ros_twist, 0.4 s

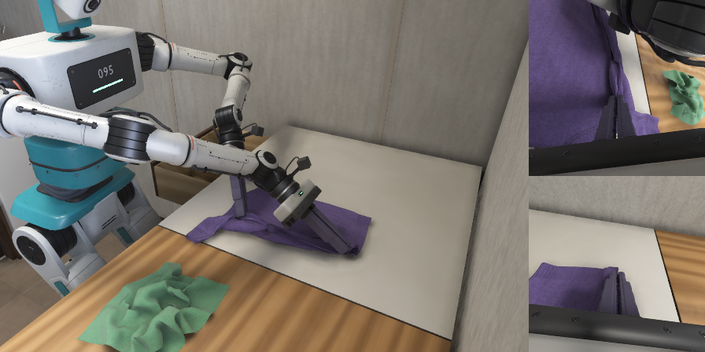R 739 0 825, 81 -10 -57, -12 -99 1, 4. L 474 29 828, 40 -57 -72, -10 -81 58, 4. Base. Camera 841 -700 1417, -33 79 -51, 92 38 -1

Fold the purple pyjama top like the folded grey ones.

right_twist: {linear: {x: -0.002, y: -0.018, z: 0.012}, angular: {x: -0.12, y: 0.00, z: 0.09}}
right_gripper: {position: 0.000}
left_twist: {linear: {x: 0.000, y: 0.000, z: 0.000}, angular: {x: 0.00, y: 0.00, z: 0.00}}
left_gripper: {position: 0.003}
cmd_vel: {linear: {x: 0.000, y: 0.000}, angular: {z: 0.000}}
